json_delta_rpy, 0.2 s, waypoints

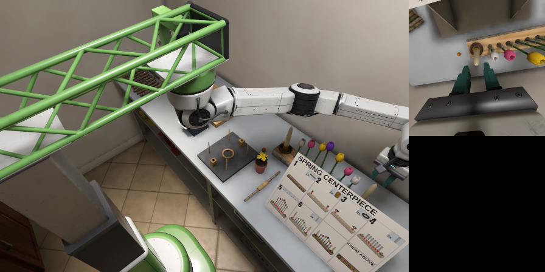R 764 -467 260, 1 0 -100, -1 100 0, 32. Base. Camera 51 -472 1057, 35 55 -76, 79 -61 -8

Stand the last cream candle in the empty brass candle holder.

{"arm": {"position": {"x": -16.8, "y": 8.3, "z": 26.6}, "rotation": {"roll": 0.2, "pitch": 0.5, "yaw": 0.0}}, "base": {"forward": 0.0, "left": -0.1, "turn_left": 0.0}}
